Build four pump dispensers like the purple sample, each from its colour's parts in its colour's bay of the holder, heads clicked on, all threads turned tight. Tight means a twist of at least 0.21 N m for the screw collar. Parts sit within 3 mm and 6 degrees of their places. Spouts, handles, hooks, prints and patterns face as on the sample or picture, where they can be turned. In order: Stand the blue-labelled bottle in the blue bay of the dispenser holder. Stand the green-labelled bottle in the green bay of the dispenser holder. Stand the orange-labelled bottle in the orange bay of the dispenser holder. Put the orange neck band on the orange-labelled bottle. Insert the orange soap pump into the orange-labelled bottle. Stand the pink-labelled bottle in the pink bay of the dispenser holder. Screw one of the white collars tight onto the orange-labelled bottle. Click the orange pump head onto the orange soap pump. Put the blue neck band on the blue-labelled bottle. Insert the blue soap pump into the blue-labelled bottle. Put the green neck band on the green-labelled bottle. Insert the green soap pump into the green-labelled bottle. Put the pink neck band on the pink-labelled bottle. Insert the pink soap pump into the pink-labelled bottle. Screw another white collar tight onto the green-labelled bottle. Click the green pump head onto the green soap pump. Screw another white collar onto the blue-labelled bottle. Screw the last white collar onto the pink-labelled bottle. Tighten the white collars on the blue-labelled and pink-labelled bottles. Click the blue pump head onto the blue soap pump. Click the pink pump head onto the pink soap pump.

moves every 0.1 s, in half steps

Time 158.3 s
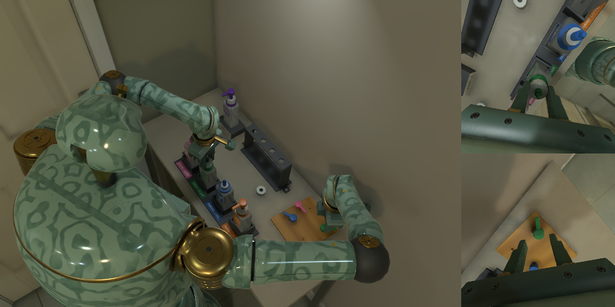C555 R571787385500600500501500400043e565694323 L477767429499600500440500420031e411708458

L500500500500606500500
L500500500500606500500
L500500500500606500500
L500500500501610498500e496532492
L500500500499608497500
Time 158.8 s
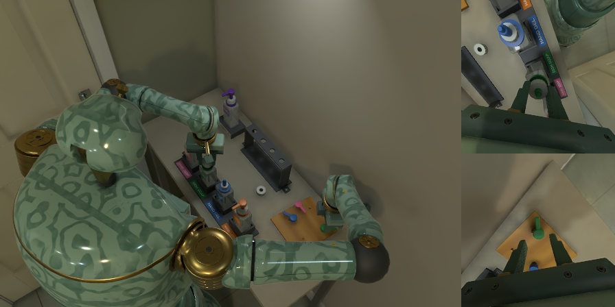C555 R571787385500600500501500400043e565694323 L477767429500600500400500506031e411715456

L500500500500606500500
L501500498500606500500
L501500498501606498500e496532488
L498500499499608497500
L498500499498608499500
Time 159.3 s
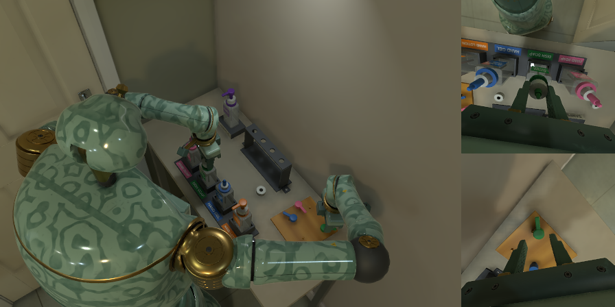C555 R571787385500600500501500400043e565694323 L477767430500600500450500586031e410722454

L501500498498608499500
L501500498500606500500e501532484
L499500497500608500500
L499500497500608500500
L500500500498608499500
